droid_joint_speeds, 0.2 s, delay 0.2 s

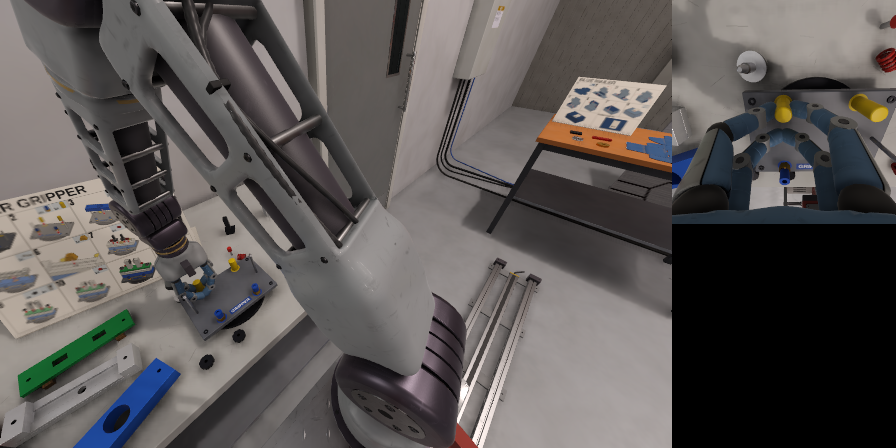R joints -15 30 120 0 29 104, 729 124 60, 2 1 -100, 1 -100 -1, 10, tips 18 -13 145, 18 13 145, -18 2 145, -18 -7 146. Torso joints 435. Base. Camera 257 129 564, 51 -54 -66, -73 -69 0

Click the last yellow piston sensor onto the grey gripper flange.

[0.01, -0.06, -0.01, 0.00, 0.07, -0.01, 1.00, 0.000, 0.000, 0.000, 0.000, 0.000, 0.000, 0.000, 0.000, 0.000, 0.000, 0.000, 0.000, 0.001, 0.000, 0.000, 0.00]
